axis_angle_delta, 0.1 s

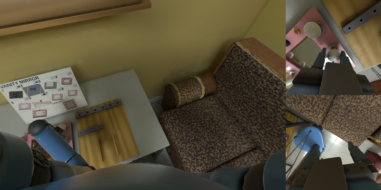R 32 -511 117, 0 0 -100, -40 -92 0, 94. L 277 486 77, 0 1 -100, -38 -93 -1, 47. Base. Camera 100 3 884, 54 3 -84, 5 -100 0

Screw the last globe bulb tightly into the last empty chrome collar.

right position: 0.0 0.0 0.0
left position: 0.0 0.0 0.0; rotation: -0.01 0.00 1.00 25.5
base: 0.0 0.0 0.0
